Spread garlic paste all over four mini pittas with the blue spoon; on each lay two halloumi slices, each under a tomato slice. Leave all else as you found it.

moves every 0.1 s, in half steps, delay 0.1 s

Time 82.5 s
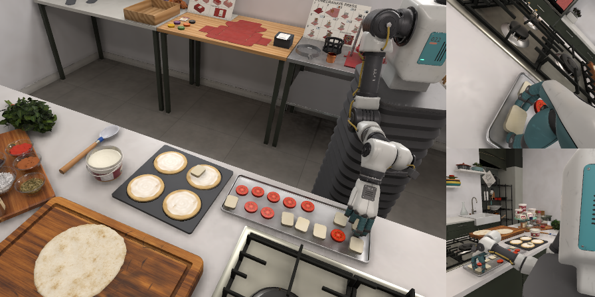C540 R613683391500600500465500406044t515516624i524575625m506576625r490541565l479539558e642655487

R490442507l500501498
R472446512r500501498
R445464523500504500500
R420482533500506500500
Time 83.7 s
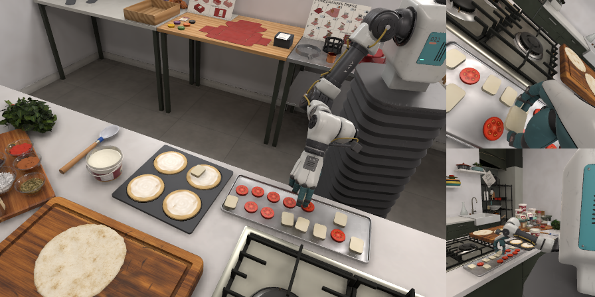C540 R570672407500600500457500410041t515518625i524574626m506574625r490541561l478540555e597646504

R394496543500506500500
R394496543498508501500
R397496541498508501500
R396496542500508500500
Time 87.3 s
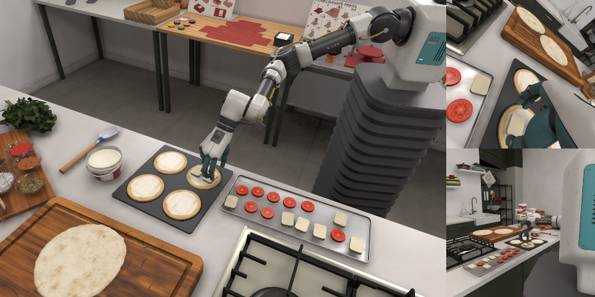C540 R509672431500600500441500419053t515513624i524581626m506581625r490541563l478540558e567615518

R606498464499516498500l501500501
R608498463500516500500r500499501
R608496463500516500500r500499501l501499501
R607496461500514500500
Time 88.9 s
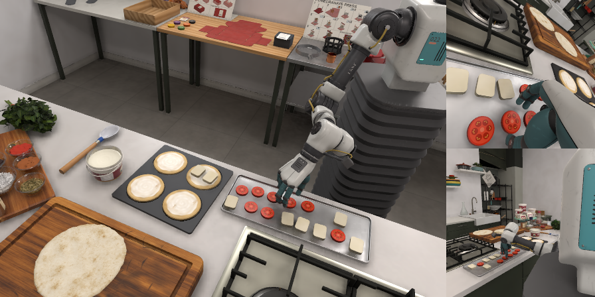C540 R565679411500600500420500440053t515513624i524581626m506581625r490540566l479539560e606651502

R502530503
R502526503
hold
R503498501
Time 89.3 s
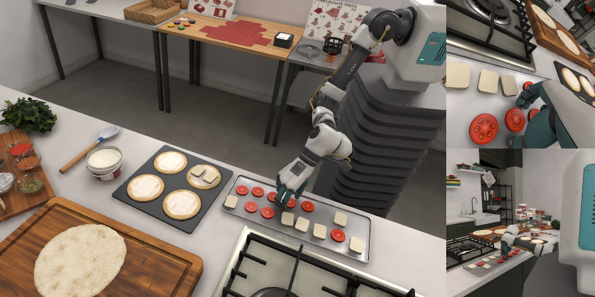C540 R565684412500600500420500440053t515513624i524581626m506581625r490540566l479539560e607652503

hold
hold
hold
hold
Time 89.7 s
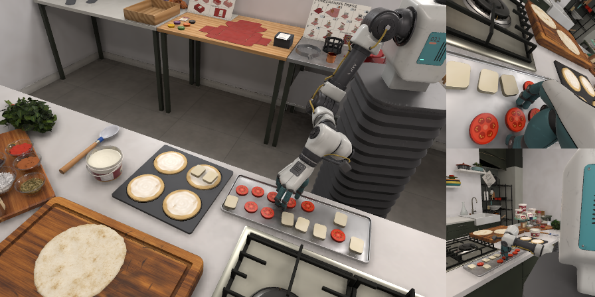C540 R565684412500600500420500440053t515513624i524581626m506581625r490540566l479539560e607652503

R500500500
Ri500500499
hold
hold
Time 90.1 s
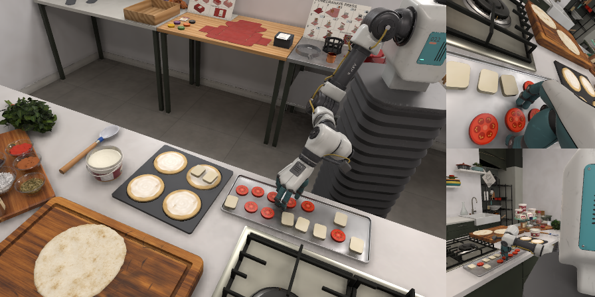C540 R565684412500600500420500440053t515513624i524581625m506581625r490540566l479539560e607652503

Rt500505500i500495500m500495500
hold
hold
Rt500505500i500496500m500495500
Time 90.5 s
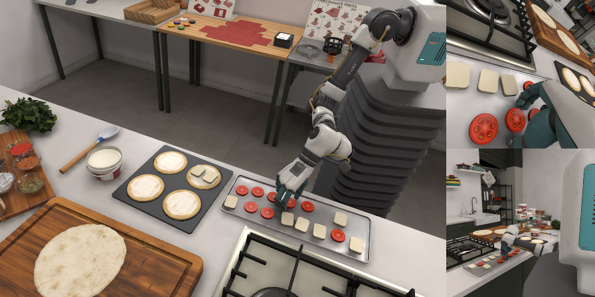C540 R565684412500600500420500440048t515514624i524577625m506578625r490540566l479539560e607651503

Ri500496500m500495500
Rt500505500
Rt500505500i500496501m500495501
Rt500505500m500495501
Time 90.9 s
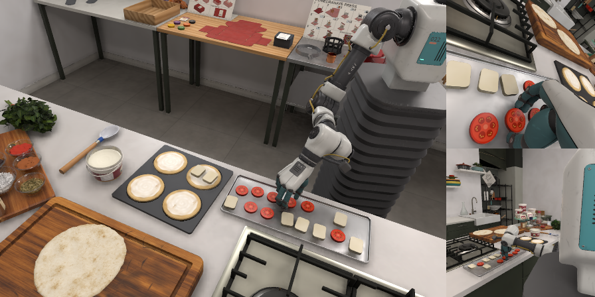C540 R565684412500600500420500440042t515516625i524573625m506573625r490540566l479539560e607651503

Rt500506500i500496500m500495500
R503502501t500503499i500499499m500499499
Rt500506499i500498499m500498499r500500498l500500498
Rr500500497
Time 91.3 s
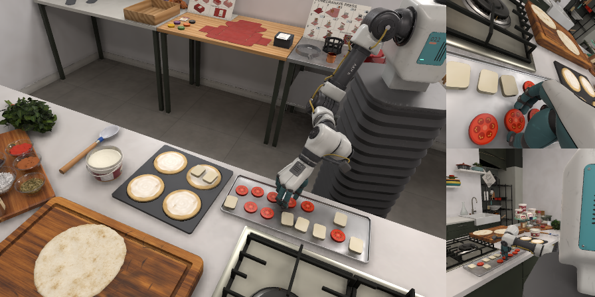C540 R565683411500600500420500440037t515518625i524570626m506569626r490540566l479539560e607651503

R503490501i500497500m500497499l500500497
R503470501r500500497
R496450501
R487440506500498500500r500501498l500501498
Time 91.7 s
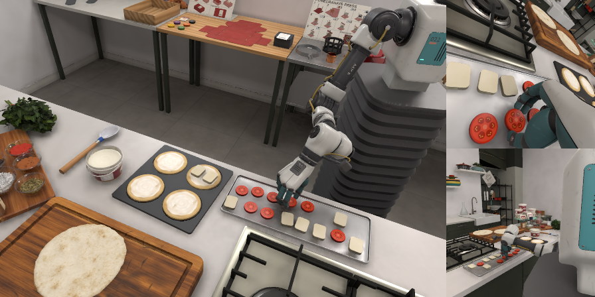C540 R565683412500600500420500440036t515519624i524570625m506570625r490540563l479539557e606651503

R465448516500496500500
R439468527500492500500
R416486536500490500500
R400492542500486500500
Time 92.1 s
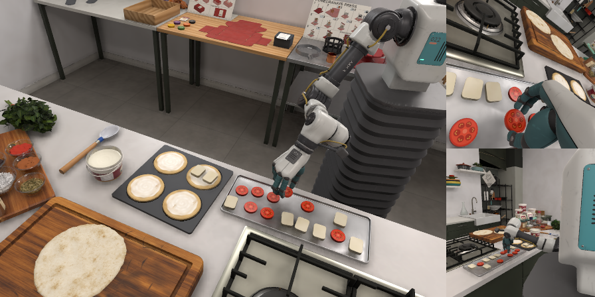C540 R558673414500600500422500437036t515519624i524570625m506569625r490541561l478540555e595646506

R394494543500486500500
R394496543500486500500
R396496542500486500500
R397496544498486501500
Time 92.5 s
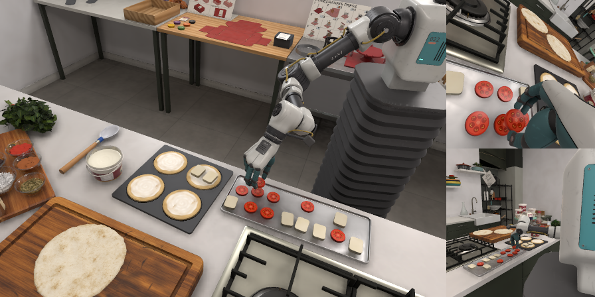C540 R537672423500600500428501430036t515519624i524570625m506569625r490541561l478540555e576629518

R395494545498486501500
R392496544500488500500t501505500
R394496543500488500500
R396496542500486500500
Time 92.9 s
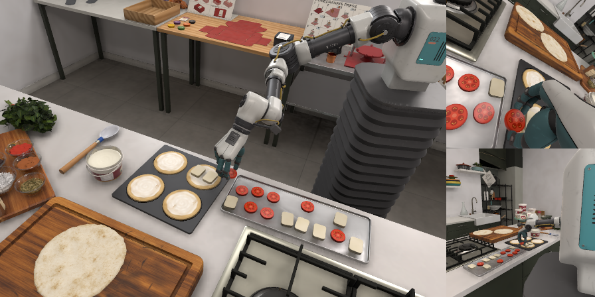C540 R515672431500600500436501424036t515519624i524570625m506569625r490541561l478540555e567613522

R402500540499486503500
R422510534499490503500
R451522524501492502500
R479532512
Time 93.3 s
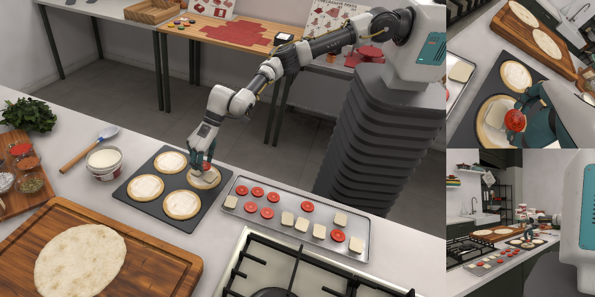C540 R494673439500600500442500418035t515519625i524570625m506569625r490541561l478540555e566613514

R496528505
R504514502
hold
hold
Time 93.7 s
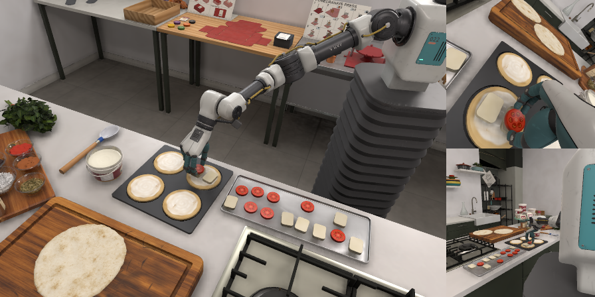C540 R491679440500600500444500417035t515519625i524570625m506569625r490541561l478540555e568616507

hold
hold
R507496503
R508494502
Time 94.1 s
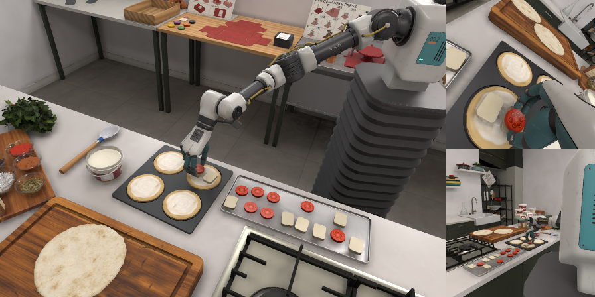C540 R491679441500600500444500417035t515519625i524570625m506569625r490541561l478540555e569616507

hold
hold
hold
Rt500503500i500499500m500499500
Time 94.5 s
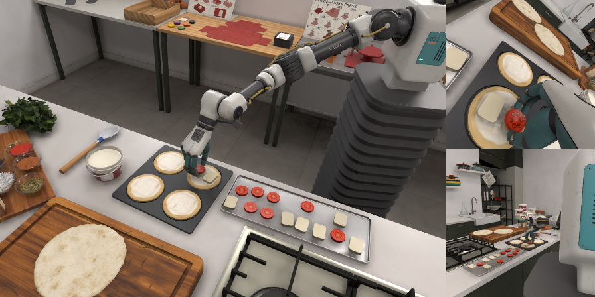C540 R491679441500600500444500417035t515519625i524570625m506569625r490541561l478540555e568616508

R504494502t499500500i500500501m500499500
R504492502t500498500i500502500m500502500
R507490503t500496500i500504500m500504500
R508478502t500492499i500510499m500511499r500500501l500500501
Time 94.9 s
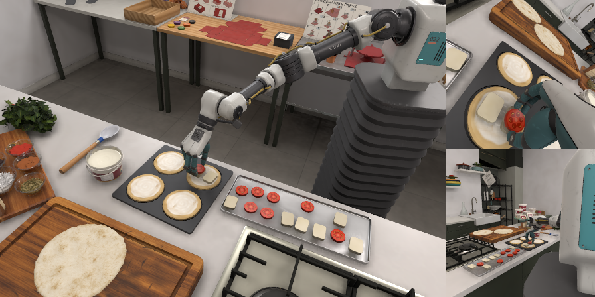C540 R491678441500600500444500417037t515518625i524571626m506570625r490541561l478540555e568616508

R513466498500504500500t500495500i500508500m500509500r500500502l500499502
R535462491500512500500t500498500r500499503l500499504
R558472482500520500500t500501500r500499503l501499503
R581484474500526500500r500500502
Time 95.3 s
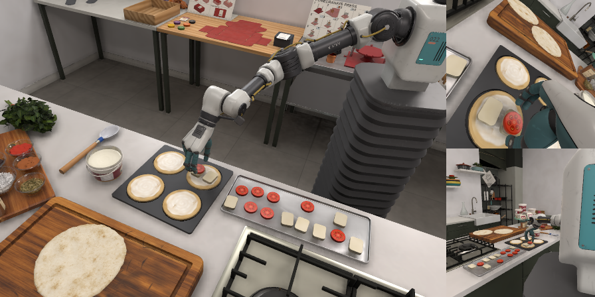C540 R493674440500600500441500419052t515512625i524579626m507579625r490541563l478539557e567613514

R594492467500532500500r500500502l500500501
R603496463499536498500l500500501
R605498462499538498500
R605498462499540498500
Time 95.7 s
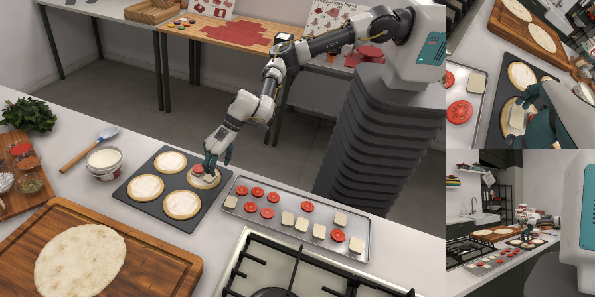C540 R511672434500600501426500433051t515513625i524580626m507580625r490540565l479539559e567615522

R606498459500540500500
R606498459500538500500
R607498458500538500500
R606496459500538500500
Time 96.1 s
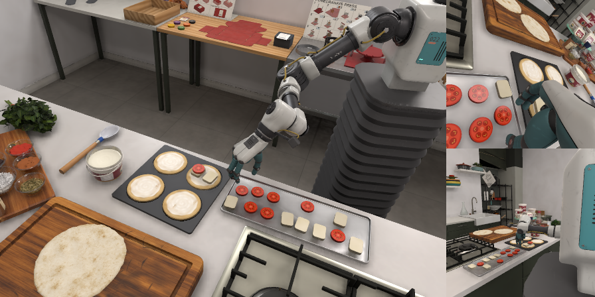C540 R532672426500600500410500456051t515513625i524580626m507580625r490540566l479539560e579633514

R605498459502538499500
R607498461502538499500
R607498461503536501500
R605498462501536502500
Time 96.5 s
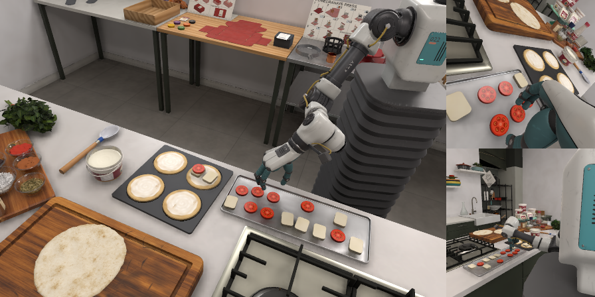C540 R554672418500600499402500482051t515513625i524580626m507580625r490540566l479539560e601647497

R603498463500536500500
R588506469500532500500
R570516474500526500500
R541530486502516499500
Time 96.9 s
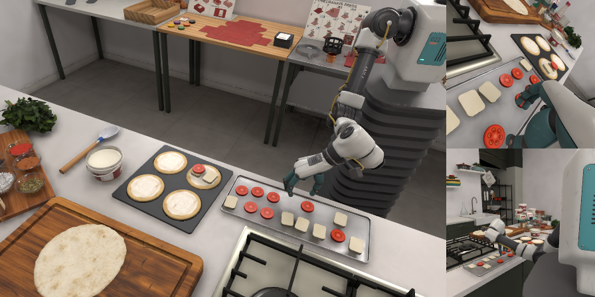C540 R574672410500600499400500507051t515513625i524580626m507580625r490540566l479539560e622650482

R521536495
R507526500500502500500
hold
R501498502
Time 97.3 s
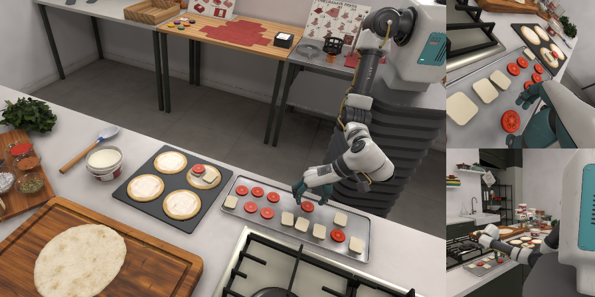C540 R579679408500600500401500514051t515513625i524580626m507580625r490540566l479539560e628650479

hold
hold
hold
hold
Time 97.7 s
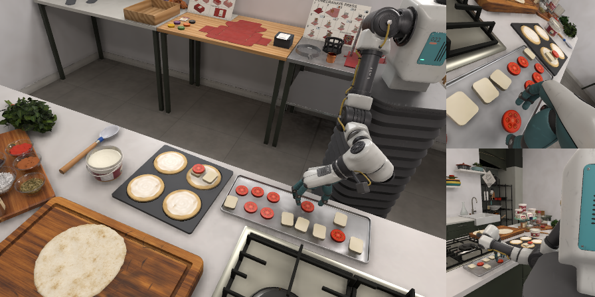C540 R579679408500600500401500514051t515513625i524580626m507580625r490540566l479539560e628650479

R499496503
R498496501
hold
hold
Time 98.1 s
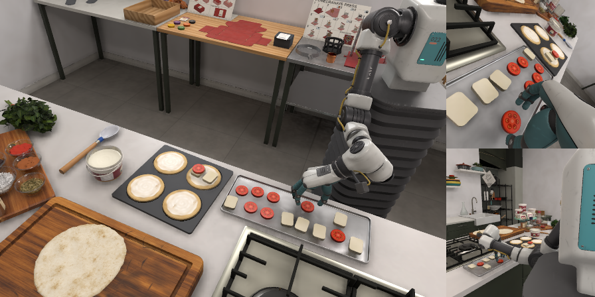C540 R579679408500600500401500514051t515513625i524580626m507580625r490540566l479539560e628650479

hold
R502514503
R502528503
R502526503
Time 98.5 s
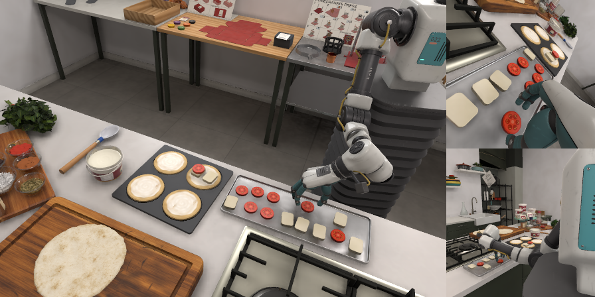C540 R579680408500600500401500514051t515513625i524580626m507580625r490540566l479539560e628650479

hold
hold
hold
Rt500505500i500495500m500495500
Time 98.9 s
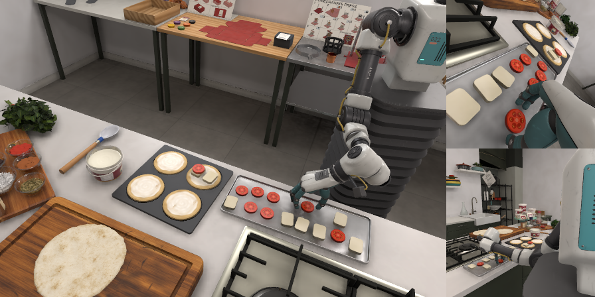C540 R579684408500600500401500514051t515513625i524579626m507580625r490540566l479539560e628650480

hold
Rt500505500i500494500m500495500
Rt500505500i500494500m500495500
Ri500494500m500495500
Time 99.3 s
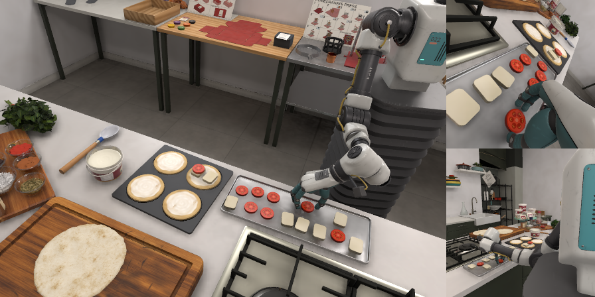C540 R579683408500600500401500514043t515517625i524576626m506575625r490540566l479539560e628650480

Rt500505500i499494500m500495500
Rt500500499i499493500m500501500
Rt500503499i499497499m500499499
Rt501506499i500497499m500498499r500500498l500501498
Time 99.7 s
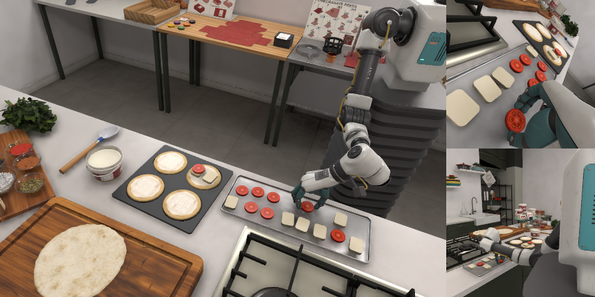C540 R579683408500600500401500514038t515518625i524571626m506571626r490540566l479539560e628650480

Rr500500497
R504488502l501500497
R504468502r500500497l501500498
R497448502500498500500l500501498
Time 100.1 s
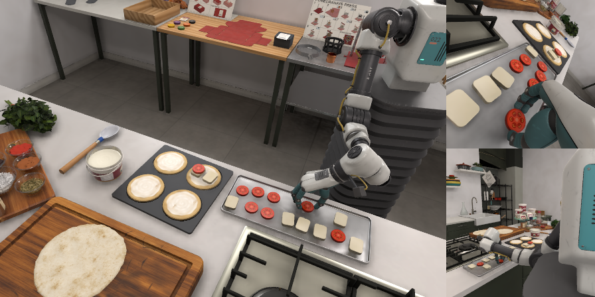C540 R579684408500600500401500514037t515519624i524570626m507571625r490540564l478540558e628650480

R485438506500494500500
R466450514500486500500
R441468523500476500500
R421486530500466500500
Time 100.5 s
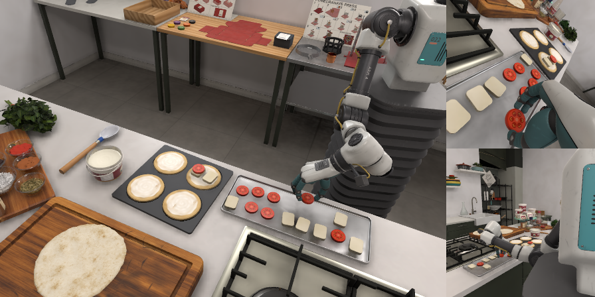C540 R577674409500600500401500511036t515520624i524570626m507571625r490540561l478540555e624649480

R410494532500462500500
R407494534498460501500
R407494534498460501500
R407494534500460500500
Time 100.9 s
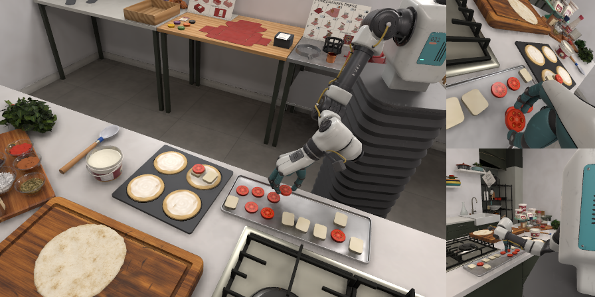C540 R557672415500600500401500484036t515520624i524570626m507571625r490540561l478540555e606648493

R406496535500460500500
R406496535498460501500
R406496535498460501500
R406496533500460500500
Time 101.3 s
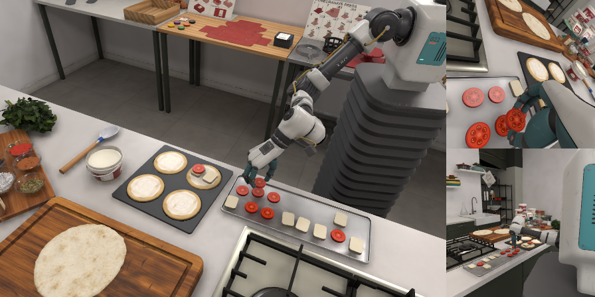C540 R540672421500600501408500460036t515520624i524570626m507571625r490540561l478540555e584637509

R404496534499460498500
R406496533499460498500
R406496533498462501500
R412500531498464501500
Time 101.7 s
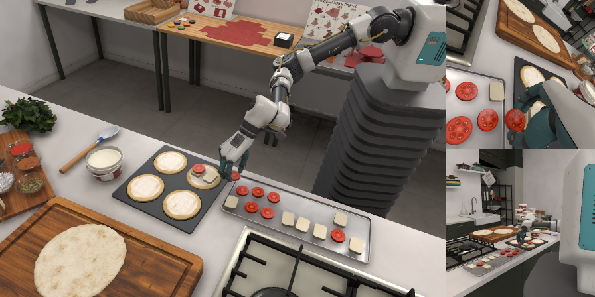C540 R518672429501600501426501433036t515520624i524570626m507571625r490540561l478540555e570620519

R424508527498470501500
R448520519498478501500t499504500m500498500r499501499
R475532510500486500500
R493528505
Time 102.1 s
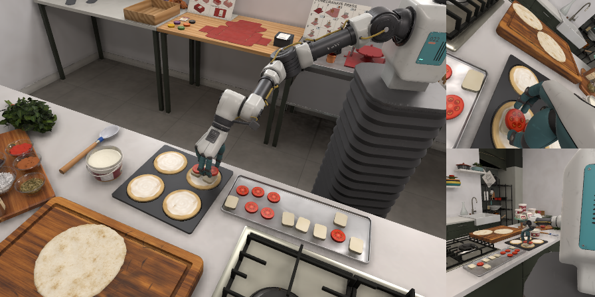C540 R502674434500600500442500419036t515520624i524570626m507571625r490541561l478540555e568616516

R503514501
hold
hold
Rt501504499
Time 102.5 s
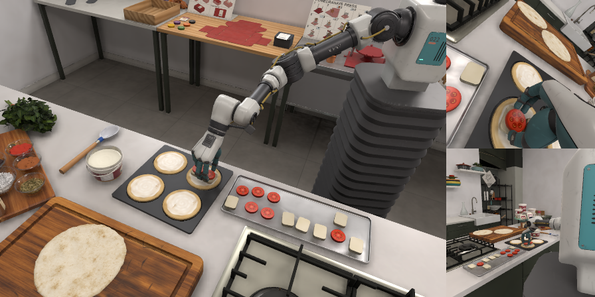C540 R501679434501600500444500417036t514520625i524570626m507571625r490541561l478541555e569618512

hold
R504496502
Rt501502500i500499500m500499500
R504494502t499500500i500499500m500500501
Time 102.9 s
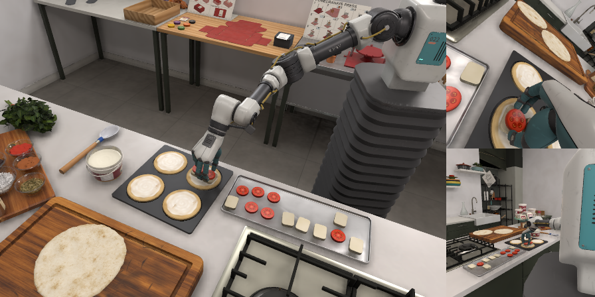C540 R501679434500600500444500417036t514520624i524570626m507571625r490541561l478541555e569618512

Rt500498500i500502500m500502500
Rt500496500i500505500m500505500
R503484501t500491500i500512500m500510500r500500501l500500501
R503466501t500494500i500509500r500500502l500499502
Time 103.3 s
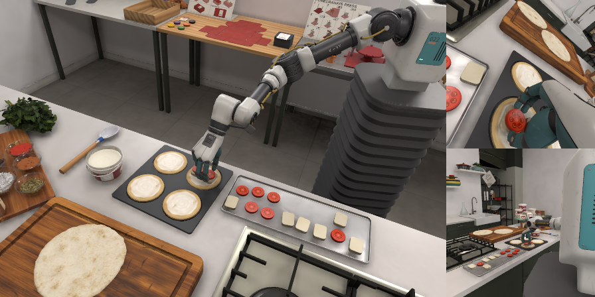C540 R501678434500600500444500417040t514518624i524572626m507573625r490541561l478541555e569618513

R509452499t501497500m500505500l501499503
R520446494r500500502l501499503
R542454483r500500502
R566470469500502500500i499500500r500500502
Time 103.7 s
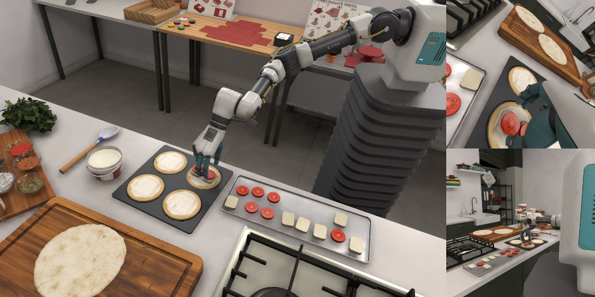C540 R502671433500600500444500417054t515512624i524581626m507581626r490541563l479539558e566613516

R588486459r500500502
R600494451500504500500
R602496450r500499501
R604498446
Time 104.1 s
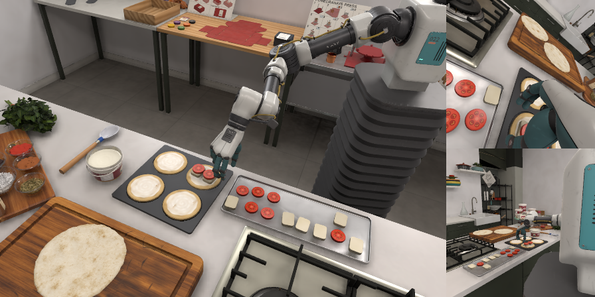C540 R517667426500600500443500418054t515512624i523581626m507581626r490541565l479539559e567615519

R604498446500502500500
R605498448
R605496448500502500500
R603496449500502500500
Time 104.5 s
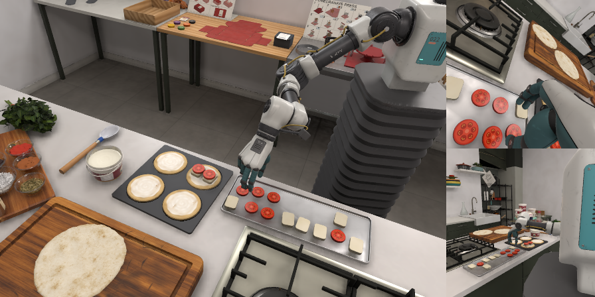C540 R538667415500600500441500419054t515512624i523581626m507581626r490540566l479539559e577629512

R605498448500504500500
R603498449
R603498449500502500500
R599498450500502500500
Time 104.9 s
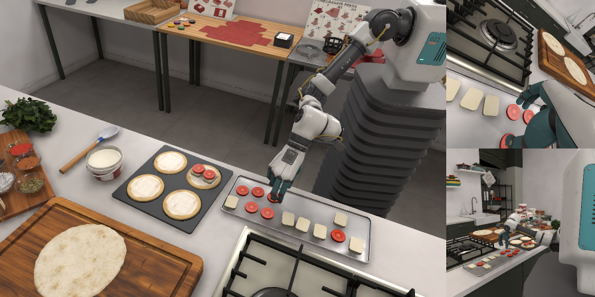C540 R556667406500600500439500420054t515512624i523581626m507581626r490540566l479539559e594643499

R587498457
R570496467
R541496482
R517498493500502500500
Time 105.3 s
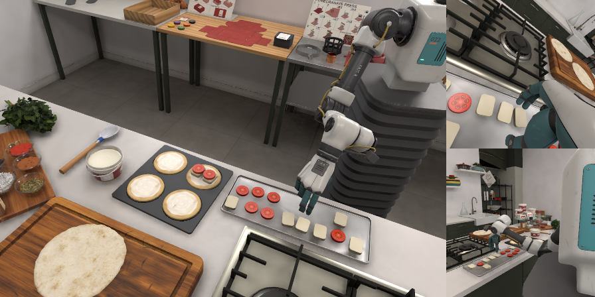C540 R576667396500600500439500421054t515512624i523581626m507581626r490540566l479539559e612649487

hold
hold
hold
hold
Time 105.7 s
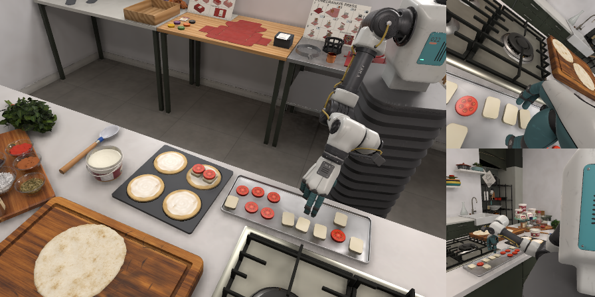C540 R578668395500600500438500422054t515512624i523581626m507581626r490540566l479539559e615649485

B498496504
B495490512
B491482522
B488474530
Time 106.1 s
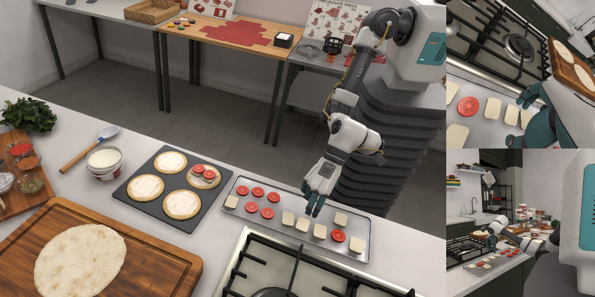C540 R579667394500600500439500421054t515512624i523581626m507581626r490540566l479539559e613649486

B485468536
B483464541
B483462544
B482460546
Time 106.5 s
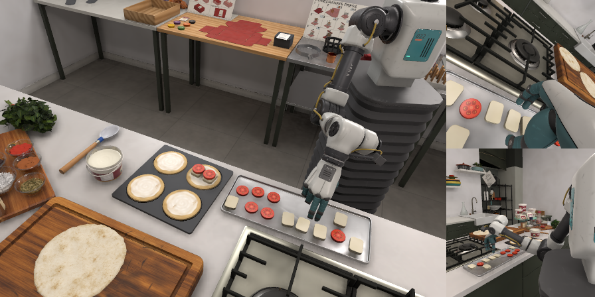C540 R579668391500600500447500415054t515512624i523581626m507581626r490540566l479539559e605649486

R506496499 B482461545
B483463542
B486467538
B488472532
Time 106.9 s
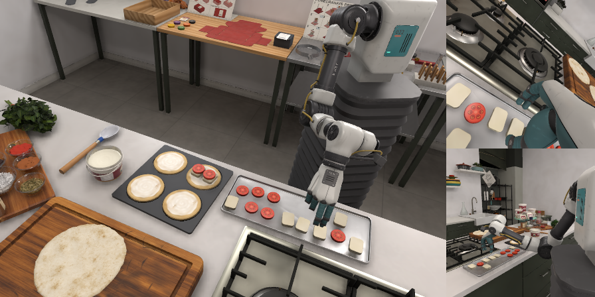C540 R580668387500600500457500410054t515512624i523581626m507581626r490540566l479539559e595649484

B490480524
B493487515
B497494507
hold
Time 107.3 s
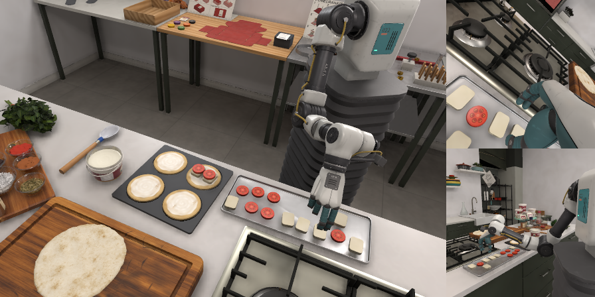C540 R581668385500600500465500406054t515512624i523581626m507581626r490540566l479539559e589649482

hold
hold
hold
hold
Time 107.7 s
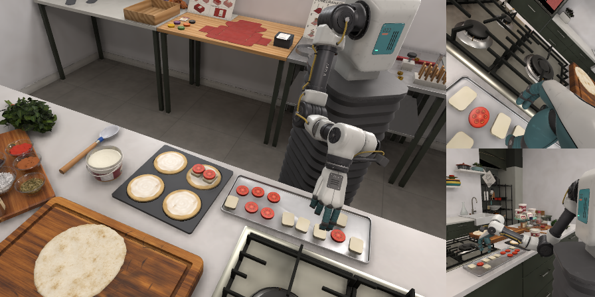C540 R583667384500600500466500406054t515512624i523581626m507581626r490540566l479539559e588649482

hold
hold
hold
hold
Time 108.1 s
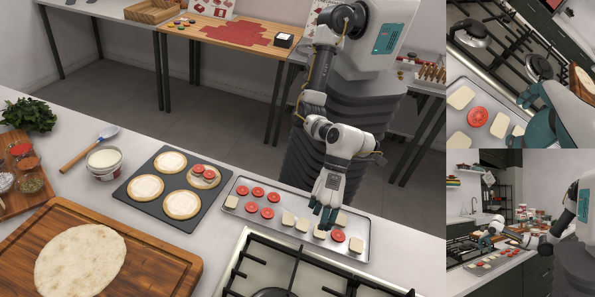C540 R582668384500600500466500406054t515512624i523581626m507581626r490540566l479539559e588649482

R505506503
R509518504500498500500
R509536504
R505544503
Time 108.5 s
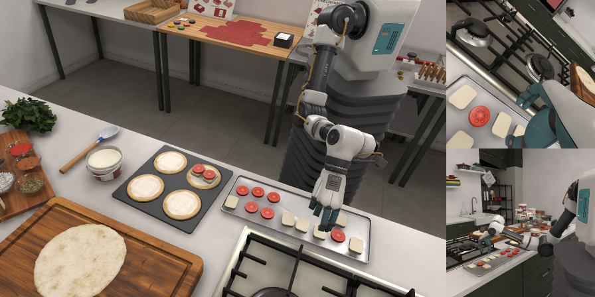C540 R583670385500600500466500406054t515512624i523581626m507581626r490540566l479539559e589650482

R503544503
R501534504
R502516501
hold
